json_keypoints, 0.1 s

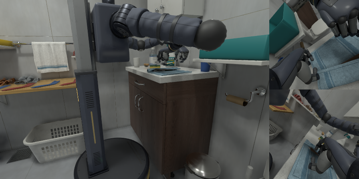R 369 -57 928, 2 34 -94, 5 94 34, 14, tips 18 27 106, 17 68 108, 6 43 74, -10 41 66, -22 39 59. L 540 -37 930, 1 21 -98, 3 98 21, 14, tips 17 -26 106, 17 -68 108, 6 -44 74, -10 -40 66, -21 -39 60. Base. Camera -173 -810 1000, 40 88 -26, 91 -42 -3
{"right": {"points": [367.1, -98.1, 1041.1, 368.3, -72.6, 922.6, 369.9, -41.0, 934.2], "thumb": [17.8, 26.7, 106.1], "index": [17.1, 67.6, 108.0], "middle": [6.4, 43.3, 74.0], "ring": [-9.5, 40.7, 65.9], "little": [-21.5, 39.3, 59.3]}, "left": {"points": [539.3, -61.3, 1047.3, 540.8, -19.8, 933.4, 539.7, -53.4, 926.3], "thumb": [16.8, -26.5, 106.5], "index": [17.0, -67.8, 108.2], "middle": [6.5, -43.8, 74.3], "ring": [-10.0, -40.1, 65.9], "little": [-21.2, -38.9, 59.7]}, "base": [0.0, 0.0, 0.000]}

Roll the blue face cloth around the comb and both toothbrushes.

{"right": {"points": [367.1, -98.1, 1041.1, 368.3, -72.6, 922.6, 370.0, -41.1, 934.2], "thumb": [17.7, 26.5, 106.1], "index": [16.8, 67.6, 107.9], "middle": [6.4, 43.4, 73.5], "ring": [-9.5, 40.7, 66.1], "little": [-21.4, 39.3, 59.3]}, "left": {"points": [540.9, -57.1, 1054.2, 541.9, -25.1, 937.2, 540.7, -59.3, 933.0], "thumb": [16.7, -26.3, 106.5], "index": [16.7, -67.8, 108.1], "middle": [5.7, -43.5, 74.0], "ring": [-10.1, -40.2, 65.7], "little": [-21.2, -39.3, 59.3]}, "base": [0.1, 0.0, 0.000]}
